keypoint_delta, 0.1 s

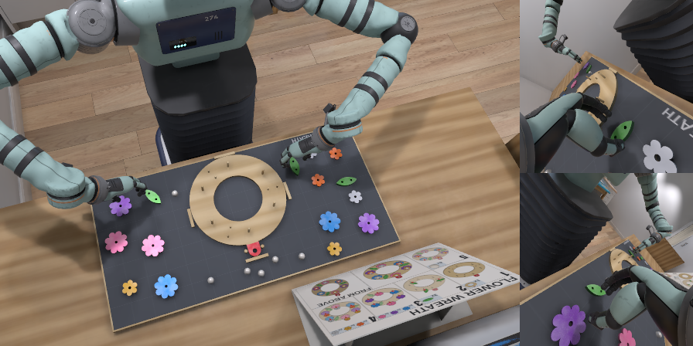R -285 1046 401, 0 100 0, 91 0 42, 40, tips 13 13 104, 20 66 105, 5 66 105. L 149 1072 522, 0 100 0, 96 0 29, 40, tips 13 -13 104, 20 -66 105, 5 -66 105. Base. Camera 1128, 4 91 41, 100 -5 0

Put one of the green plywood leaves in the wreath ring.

R514518506500499487497499510t500500500i500500500m500500500 L500500500505501501496501498t500500500i500500500m500500500 B500500500
